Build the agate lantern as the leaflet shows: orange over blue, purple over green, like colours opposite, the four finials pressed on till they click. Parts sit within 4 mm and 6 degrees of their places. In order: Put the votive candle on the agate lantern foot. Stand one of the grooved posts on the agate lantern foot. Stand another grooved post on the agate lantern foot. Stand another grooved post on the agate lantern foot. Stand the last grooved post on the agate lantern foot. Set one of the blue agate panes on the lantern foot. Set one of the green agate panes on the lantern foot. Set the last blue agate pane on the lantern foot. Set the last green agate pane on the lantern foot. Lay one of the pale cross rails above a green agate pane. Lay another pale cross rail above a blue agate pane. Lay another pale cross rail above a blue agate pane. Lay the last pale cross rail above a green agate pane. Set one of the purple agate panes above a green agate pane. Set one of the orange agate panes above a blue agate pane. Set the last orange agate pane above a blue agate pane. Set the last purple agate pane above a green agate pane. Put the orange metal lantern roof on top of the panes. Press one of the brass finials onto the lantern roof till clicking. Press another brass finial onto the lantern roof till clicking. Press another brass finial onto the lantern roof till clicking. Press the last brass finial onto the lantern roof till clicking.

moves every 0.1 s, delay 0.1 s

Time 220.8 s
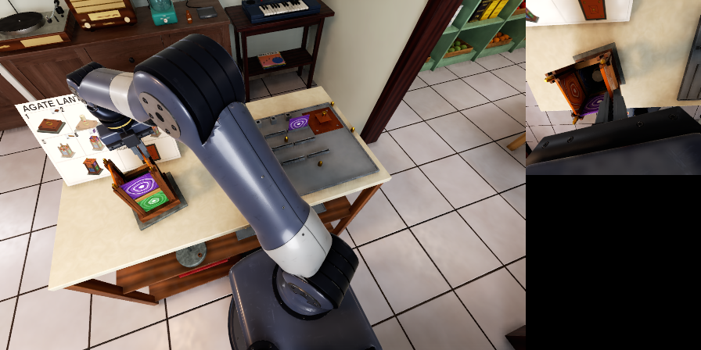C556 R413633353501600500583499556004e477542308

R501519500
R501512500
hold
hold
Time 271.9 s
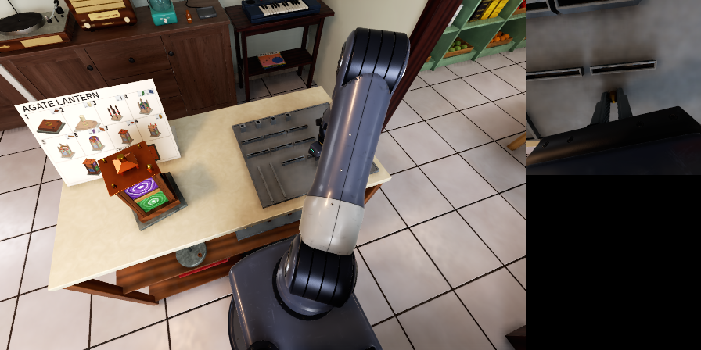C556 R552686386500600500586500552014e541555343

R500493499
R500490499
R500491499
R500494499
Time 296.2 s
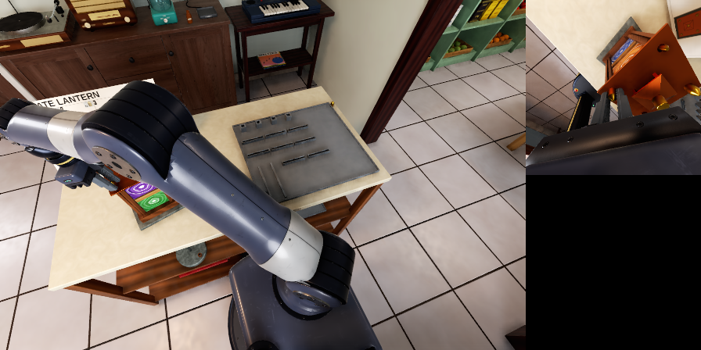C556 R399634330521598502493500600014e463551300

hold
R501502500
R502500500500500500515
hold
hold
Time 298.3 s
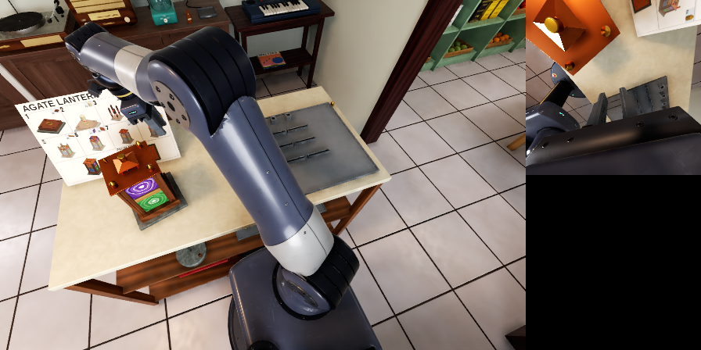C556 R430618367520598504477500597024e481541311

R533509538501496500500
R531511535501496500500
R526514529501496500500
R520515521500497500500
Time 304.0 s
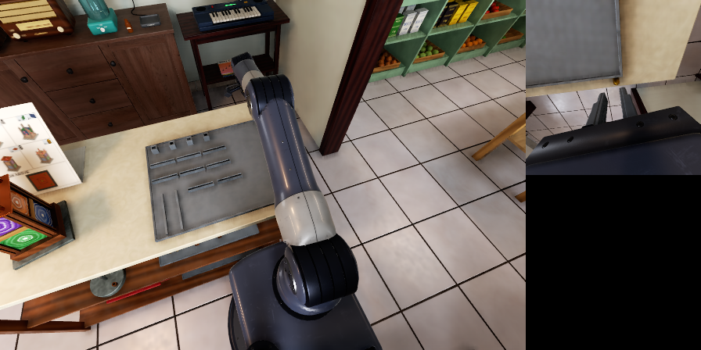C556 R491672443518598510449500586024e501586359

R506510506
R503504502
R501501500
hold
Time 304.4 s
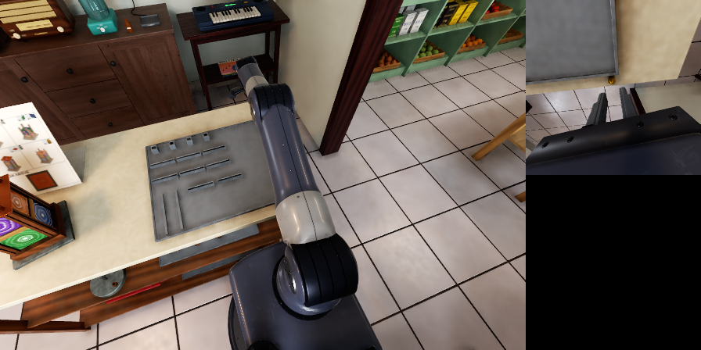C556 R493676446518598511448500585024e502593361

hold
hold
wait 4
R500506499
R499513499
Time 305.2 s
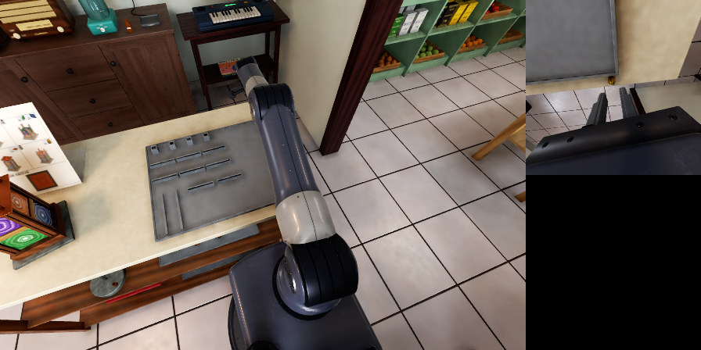C556 R493676446518598511448500585024e502593361

R499518499
R500519499
R500516499
R500511499
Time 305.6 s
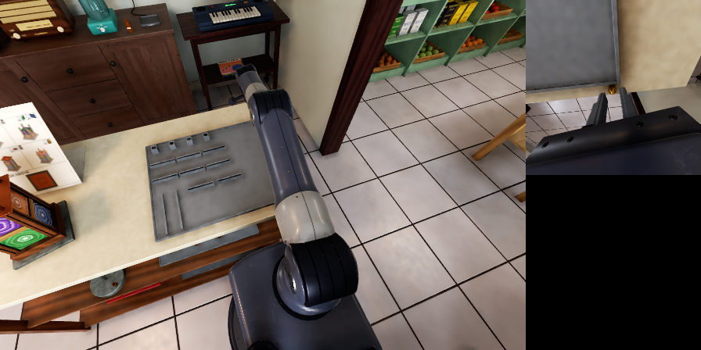C556 R493685446518598510448501585024e502597362

R500506499
R501503499
hold
hold
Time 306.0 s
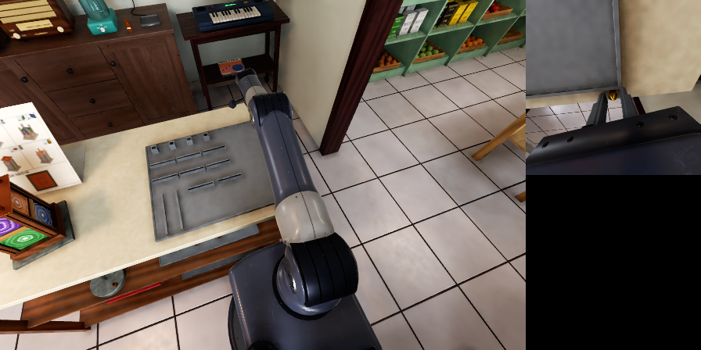C556 R493687446518598511448500585024e502600362

R500499499500500500475
hold
hold
hold
hold
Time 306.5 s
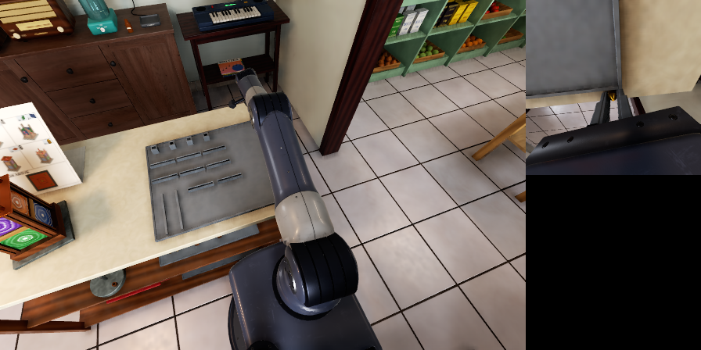C556 R492687445518598511448500585015e502600362

hold
R501497500
R501493500
R501490499
R500491498
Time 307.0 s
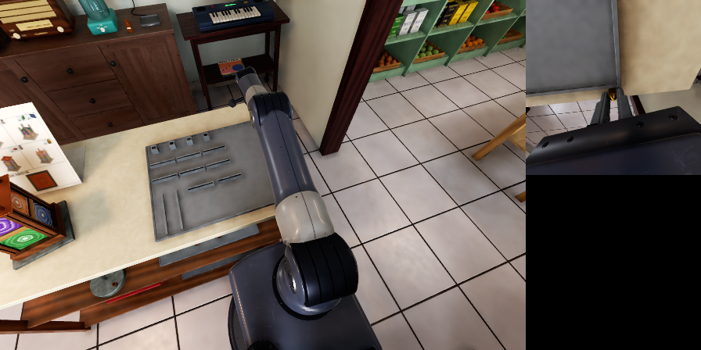C556 R493685446518598511448500585014e502599362

R500494499
hold
R501498499
hold
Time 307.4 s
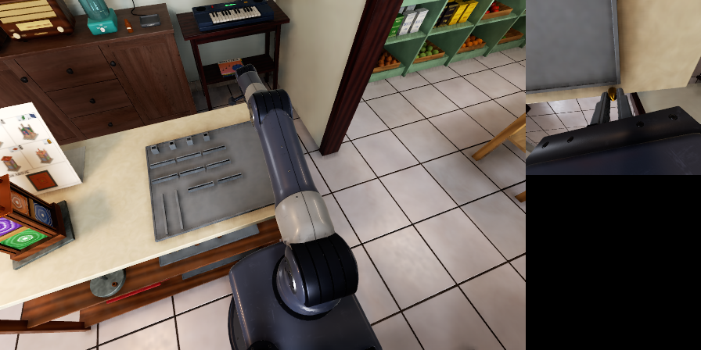C556 R492684446518598510448501585014e502597362

hold
R496493495
R489486490
R478479480
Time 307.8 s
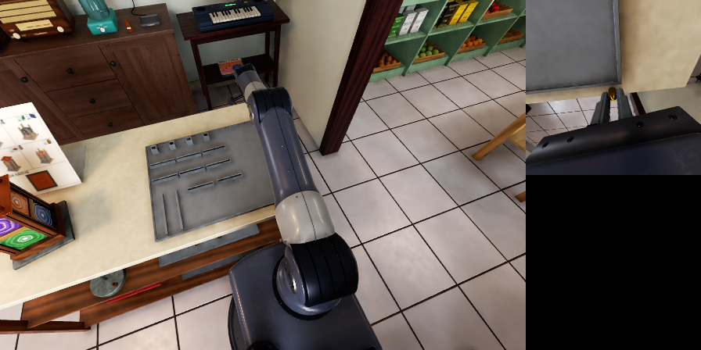C556 R491682444518598511448500585014e501596362

R468476471
R462474466500499500500
R461477465
R461478465
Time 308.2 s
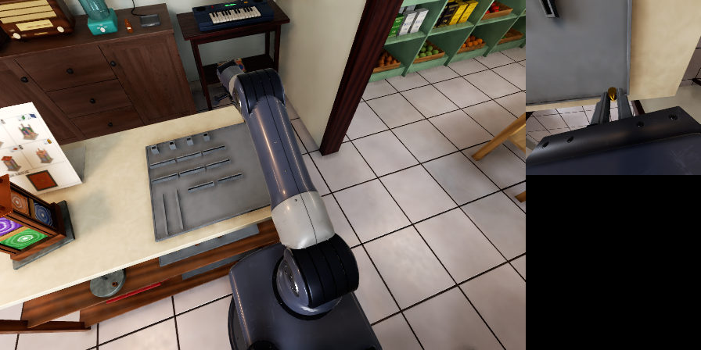C556 R477672432518598511447500585014e495580355

R461479465
R460478464499499501500
R460478463
R460479464
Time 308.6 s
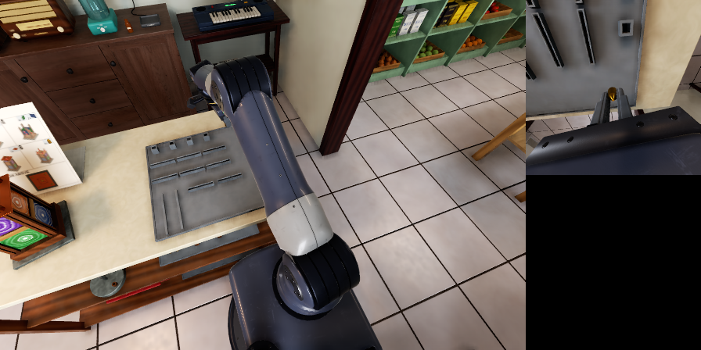C556 R460663417518598511446500584014e487568345

R460481465
R466485469
R472488473500499500500
R481494481
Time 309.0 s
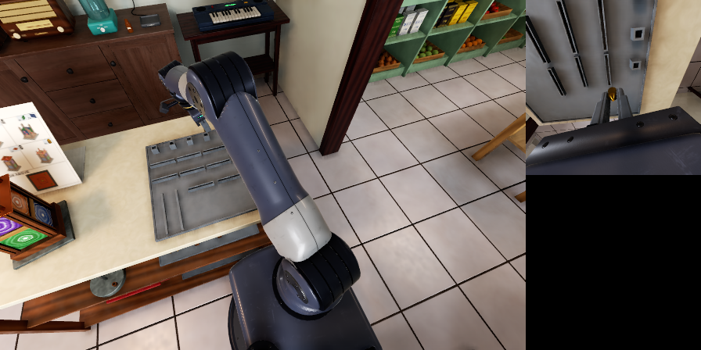C556 R444656403518598511446500584014e480562336

R489499490
R496501496
R499500498
hold
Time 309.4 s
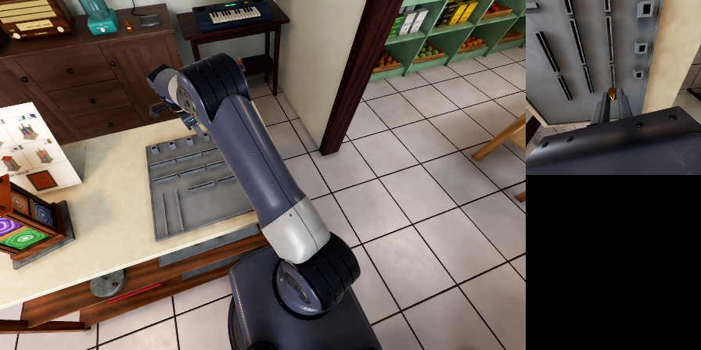C556 R440655399518598511446500584014e477561333

hold
hold
B500505500
B500515500
B500526500
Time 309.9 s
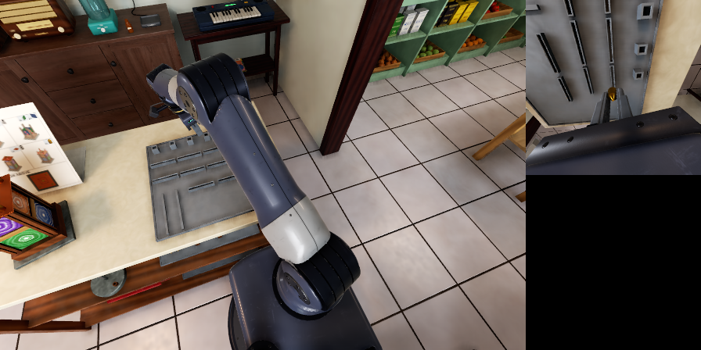C556 R439655399517598511445500584014e477561333

B500536500
B500544500
B500552500
B500559500
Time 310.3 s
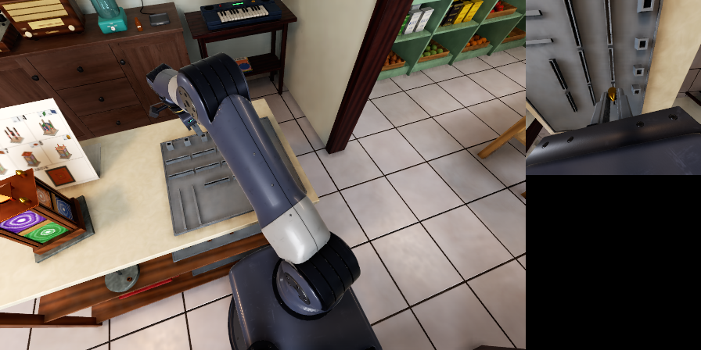C556 R439655399518598511445500584014e479561334

B500563500
B500566499
B500568499
B500567500
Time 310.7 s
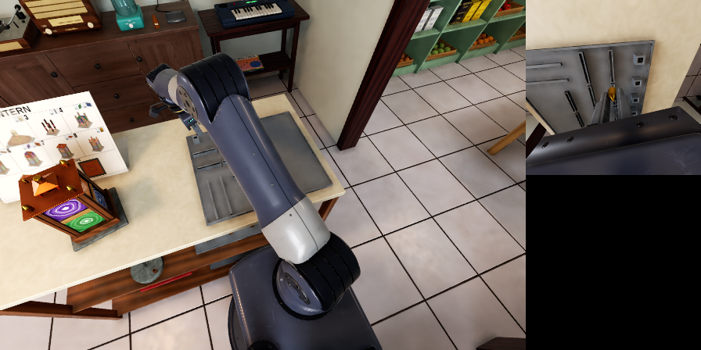C556 R439655399518598511445500584014e481561334

B500565500
B500562500
B500556500
B500549500
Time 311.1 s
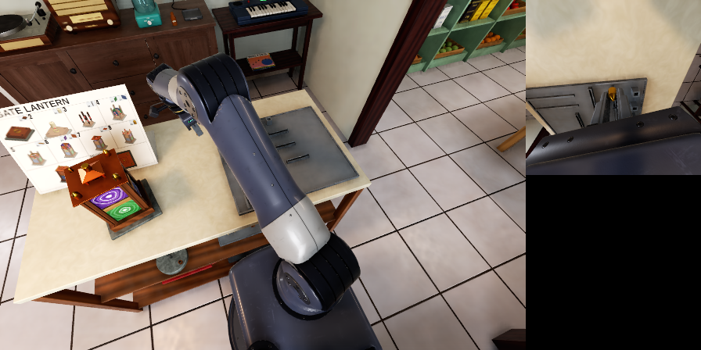C556 R439655399518598511445500584014e480561334

B499540500
B499531500
B500521500
B501510500
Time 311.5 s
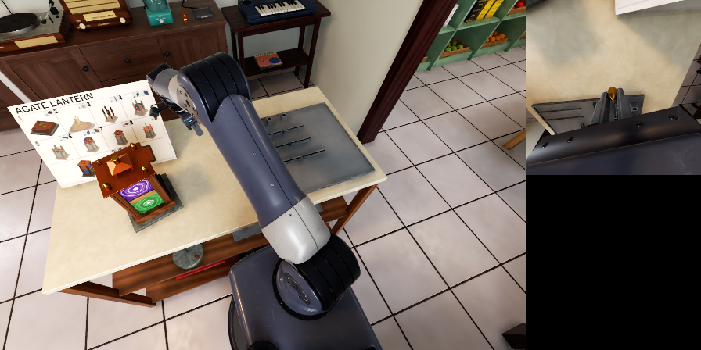C556 R440655399518598511445500584014e479561334

hold
hold
hold
hold
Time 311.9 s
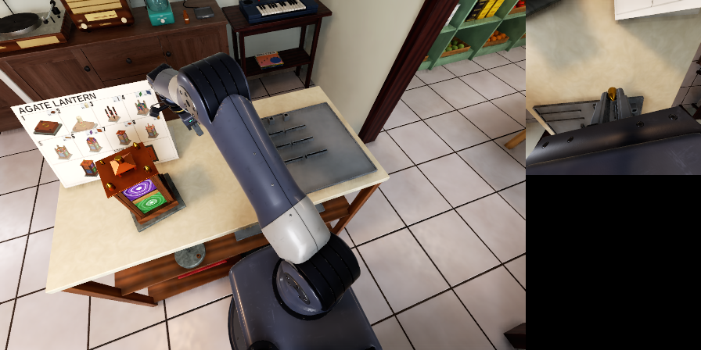C556 R439655399518598511445500584014e477561333

R501499499
hold
hold
R501490499
R499480498
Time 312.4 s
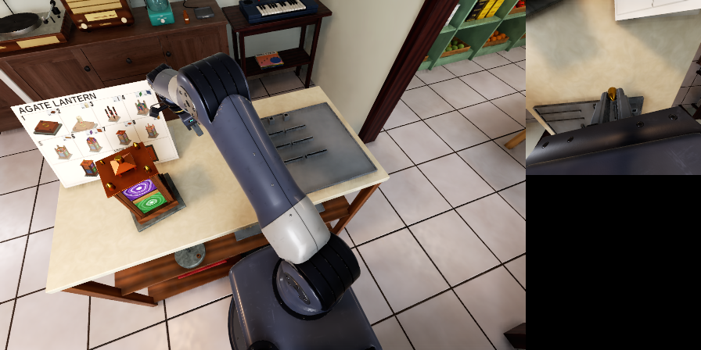C556 R440655399518598511445500584014e477561333

R494466493
R488458488
R481456482
R474460476
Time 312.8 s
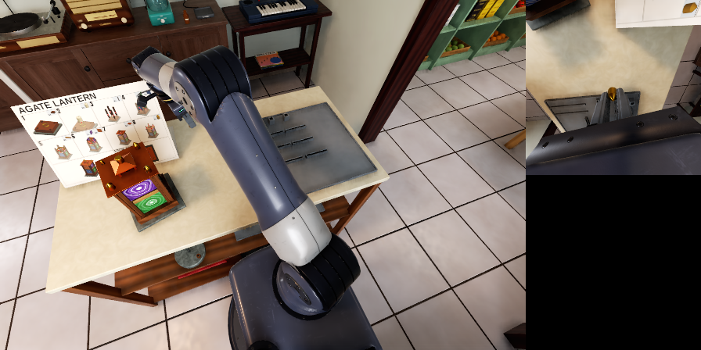C556 R435640395518598511445500584014e478556329

R469467472
R466472469
R463477466
R462481466500499500500
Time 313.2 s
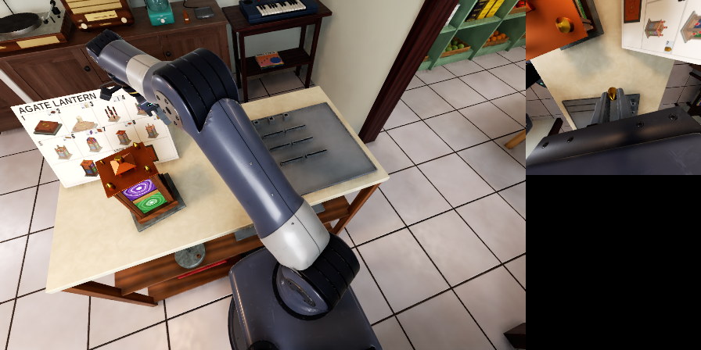C556 R421626383518598511445500584014e474553322

R462483466
R462484466
R461487465
R461490465
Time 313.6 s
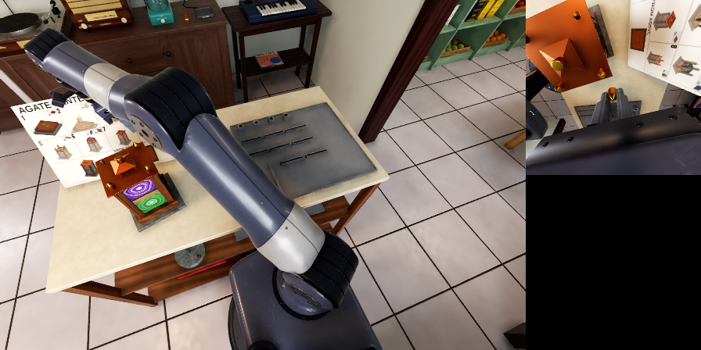C556 R404619368518598512445500583014e465556315

R461495465
R463502467
R471513473
R482521482
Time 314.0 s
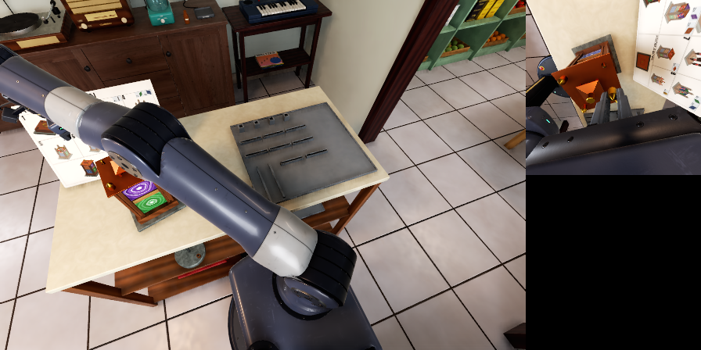C556 R387619354518598512445500583014e454567310

R492519492
R498513497
R501507499
hold
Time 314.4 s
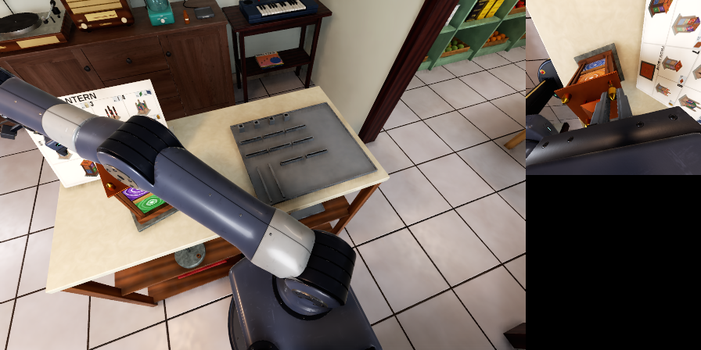C556 R384627350518598512445500583014e450572309

R502499500500499501500
hold
R502498500500500500500
hold
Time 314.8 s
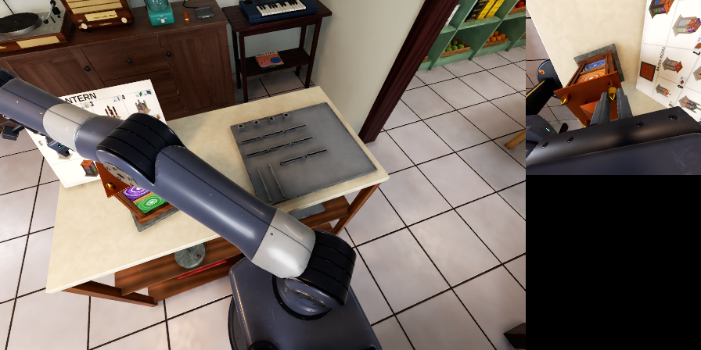C556 R384627351517598512444500583014e451570309

R501499499
hold
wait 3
R502504499500499500500
R503509498500498500500
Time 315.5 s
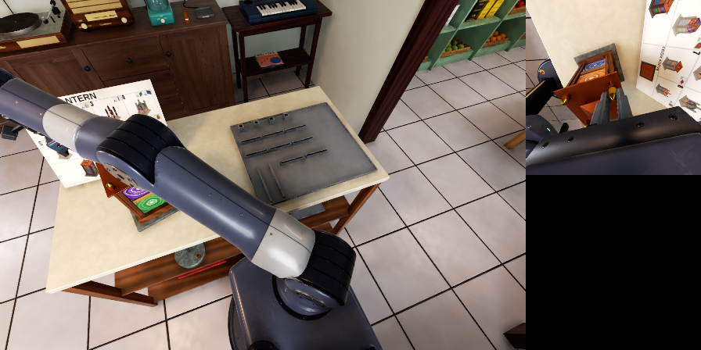C556 R384627350517598512444500583014e451571309

R503509498
R501506498
R501507499
R501509499
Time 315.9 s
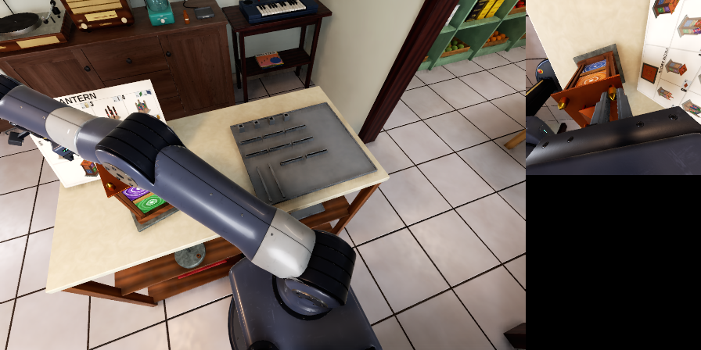C556 R384631350517598512443500582014e451570308

R501508500
R501507500
hold
R502504499
hold
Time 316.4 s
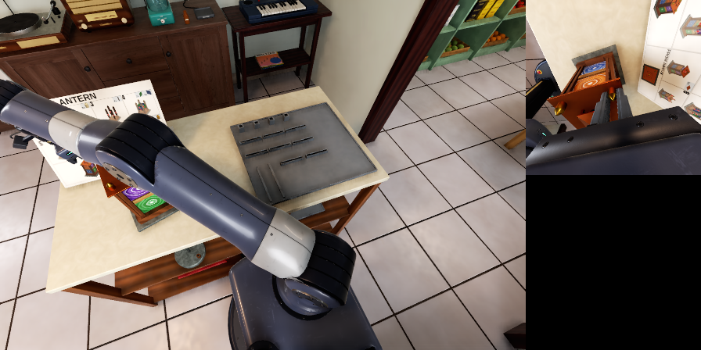C556 R384634350517598512443500582014e451570308

hold
R502501499
R502498499
hold
R501497500
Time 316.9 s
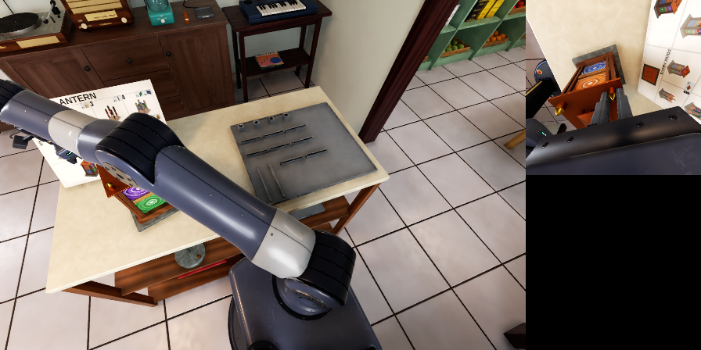C556 R384633350517598512443500582014e451570308

hold
hold
R502498499
hold
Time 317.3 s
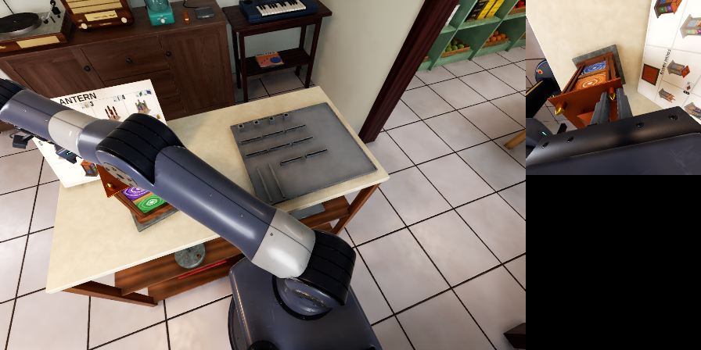C556 R384633350517598512443500582014e451570308

hold
R501501499
R501504499
R501504499
hold
R502502499
R502501500500500500515
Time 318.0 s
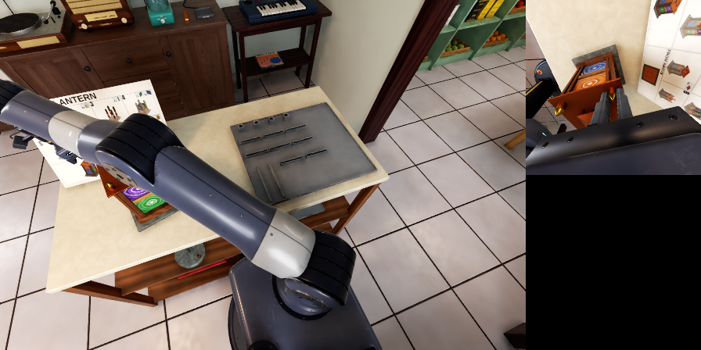C556 R384634350517598512443500582014e451570308

R502500500
hold
hold
R501497499
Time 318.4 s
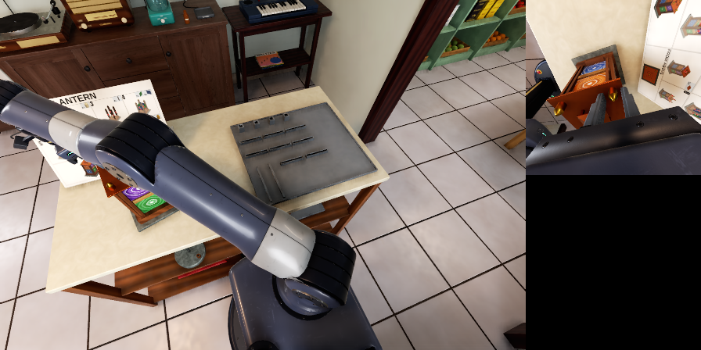C556 R384634350517598512443500582029e451570308

R501487499
R502475499
R509465501499500501500
R517462504499500501530
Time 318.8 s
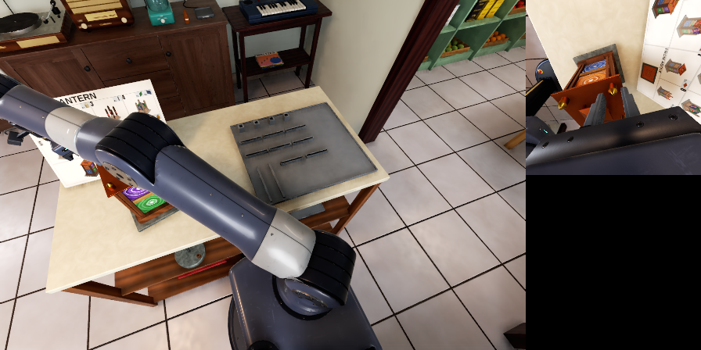C556 R384628350517598512443500582029e452569308

R530466508499500502500
R541475510498500503500
R548482511497500504500
R549489512497500504500
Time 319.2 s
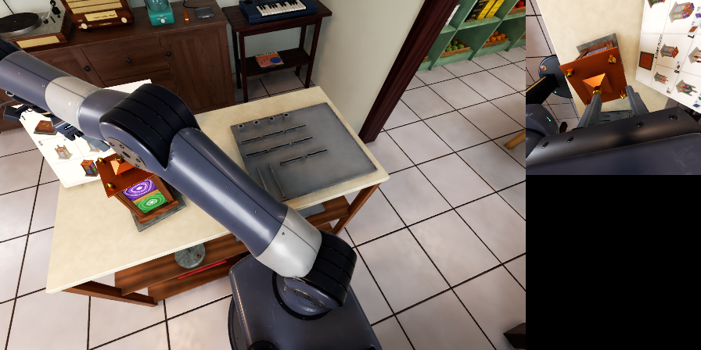C556 R396615353514598510443500582051e463555308

R549494513498500503500
R550496513498500503500
R550497512497500504500
R550498512497500504500
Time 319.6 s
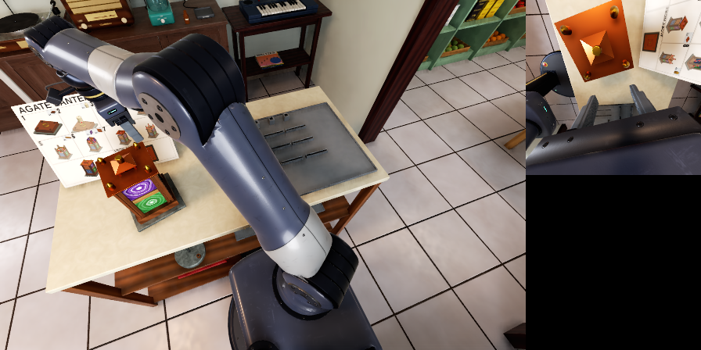C556 R416612359509599506443500582059e480540307

R551499513498500503500
R548500512498500503500
R542501511498500503500
R535503509498500502500
